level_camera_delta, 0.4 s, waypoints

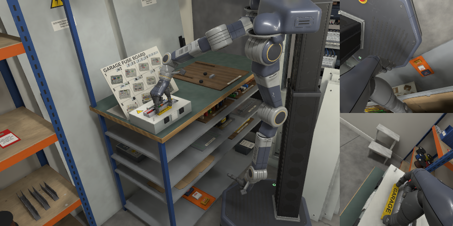R -102 674 1229, 5 99 -9, -69 -3 -73, 50, tips 15 0 124, 15 87 125, 7 44 69, -10 40 62, -21 39 56. L 234 1103 1115, -59 37 72, -49 -87 5, 96, tips 15 12 123, 21 -106 124, 4 -106 125, -13 -107 122, -28 -104 102. Base. Camera 1616, -5 50 87, 99 10 0

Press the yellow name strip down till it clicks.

R503507503502500497484t500507501i500500501m500500500r500501500l500501500 L498501500500500499500 B500500500
